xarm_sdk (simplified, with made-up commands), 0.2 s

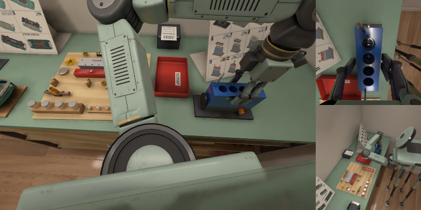R 415 -297 119, 0 0 -100, -98 19 0, 68. Base. Head -8 61. Camera 221 -9 449, 48 -7 -88, -15 -99 0
arm.set_servo_cartesian([415.4, -297.0, 119.0, -179.9, -0.1, -101.2])
arm.set_gripper_position(480)
base.move(0.0, 0.0, 0.0)
head.move(-8.3, 61.2)

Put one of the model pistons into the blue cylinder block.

arm.set_servo_cartesian([415.6, -296.0, 147.0, -179.9, -0.1, -101.2])
arm.set_gripper_position(282)
base.move(0.0, 0.1, 0.0)
